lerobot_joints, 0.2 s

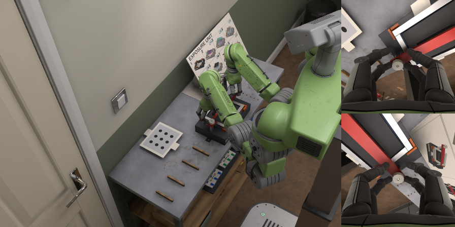R joints 12 -12 53 76 108 161 134, 466 -281 118, 0 -1 -100, 79 -61 0, 35, tips 18 -26 146, 18 26 147, -18 21 144, -18 -22 145. L joints -35 0 77 23 137 124 -130, 471 -81 119, 0 0 -100, -54 -84 0, 36, tips 19 26 147, 18 -26 146, -18 -21 145, -18 22 145. Torso joints 792. Base. Camera -134 942 1562, 41 -50 -76, -82 -56 -7
{"right_j1.pos": 11.9, "right_j2.pos": -11.7, "right_j3.pos": 53.1, "right_j4.pos": 76.3, "right_j5.pos": 108.2, "right_j6.pos": 160.9, "right_j7.pos": 134.2, "right_grip.pos": 28, "right_thumb_x.pos": 18.2, "right_thumb_y.pos": -25.7, "right_thumb_z.pos": 146.4, "right_index_x.pos": 18.4, "right_index_y.pos": 25.6, "right_index_z.pos": 146.7, "right_middle_x.pos": -18.4, "right_middle_y.pos": 20.7, "right_middle_z.pos": 144.4, "right_ring_x.pos": -18.4, "right_ring_y.pos": -21.8, "right_ring_z.pos": 144.5, "left_j1.pos": -35.5, "left_j2.pos": -0.4, "left_j3.pos": 77.2, "left_j4.pos": 22.6, "left_j5.pos": 137.2, "left_j6.pos": 123.5, "left_j7.pos": -130.0, "left_grip.pos": 28, "left_thumb_x.pos": 18.5, "left_thumb_y.pos": 26.1, "left_thumb_z.pos": 146.7, "left_index_x.pos": 18.4, "left_index_y.pos": -25.8, "left_index_z.pos": 146.5, "left_middle_x.pos": -18.4, "left_middle_y.pos": -21.4, "left_middle_z.pos": 144.9, "left_ring_x.pos": -18.4, "left_ring_y.pos": 22.1, "left_ring_z.pos": 144.8, "t1.pos": 792.2, "forward.pos": 0.0, "left.pos": 0.0, "turn_left.pos": 0.0}

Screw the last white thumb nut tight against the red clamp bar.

{"right_j1.pos": 11.9, "right_j2.pos": -16.9, "right_j3.pos": 59.5, "right_j4.pos": 73.5, "right_j5.pos": 113.1, "right_j6.pos": 155.7, "right_j7.pos": 109.1, "right_grip.pos": 28, "right_thumb_x.pos": 18.2, "right_thumb_y.pos": -25.8, "right_thumb_z.pos": 146.3, "right_index_x.pos": 18.4, "right_index_y.pos": 25.7, "right_index_z.pos": 146.6, "right_middle_x.pos": -18.4, "right_middle_y.pos": 25.7, "right_middle_z.pos": 146.3, "right_ring_x.pos": -18.4, "right_ring_y.pos": -25.8, "right_ring_z.pos": 146.5, "left_j1.pos": -34.5, "left_j2.pos": -1.1, "left_j3.pos": 74.1, "left_j4.pos": 28.4, "left_j5.pos": 135.2, "left_j6.pos": 126.8, "left_j7.pos": -103.0, "left_grip.pos": 29, "left_thumb_x.pos": 18.5, "left_thumb_y.pos": 26.4, "left_thumb_z.pos": 146.6, "left_index_x.pos": 18.4, "left_index_y.pos": -26.4, "left_index_z.pos": 146.2, "left_middle_x.pos": -18.4, "left_middle_y.pos": -23.5, "left_middle_z.pos": 144.9, "left_ring_x.pos": -18.4, "left_ring_y.pos": 26.1, "left_ring_z.pos": 146.8, "t1.pos": 792.1, "forward.pos": -0.1, "left.pos": 0.0, "turn_left.pos": 0.0}
